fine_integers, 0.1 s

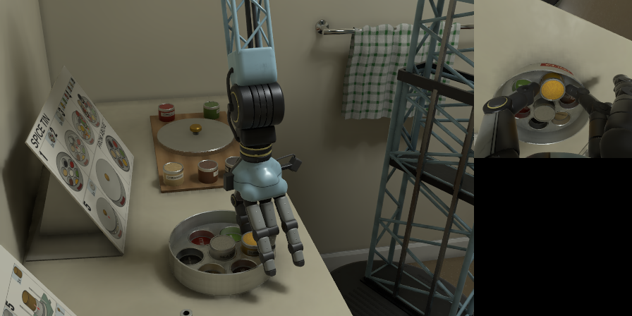R 641 29 53, 1 5 -100, 20 98 5, 47, tips 0 -37 176, 30 113 166, 0 34 178, -30 113 166. Camera 1235 704 711, -55 -69 -47, -78 62 2
64097,2908,5295,3107,31202,786,4722,0,-3684,17575,3034,11335,16558,0,3368,17825,-3035,11314,16622

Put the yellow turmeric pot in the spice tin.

64110,2910,5580,3110,31201,785,4874,0,-3741,17564,3034,11301,16581,0,3439,17809,-3034,11306,16629
